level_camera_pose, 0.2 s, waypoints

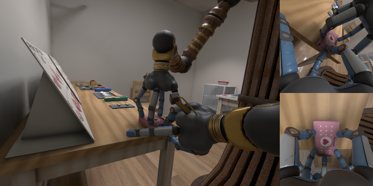R 79 168 514, 0 100 0, 95 0 -31, 95, tips 0 -60 178, 55 4 178, 2 54 178, -57 -10 178. L 109 180 438, -40 38 83, -16 -92 35, 8, tips 0 14 179, 143 0 160, 0 -14 179, -146 0 158. Camera 211, 1 15 99, 100 -7 0
R520542379500600500595500469095t500500500i500500500m500500500r500500500 L527545359460538583484408535008t500500500i500500500m500500500r500500500

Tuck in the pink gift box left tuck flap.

R520543378500600500595500469080t500510498i477496494m498480494r522509494 L526545361463551578478414546008i503500498r499500500
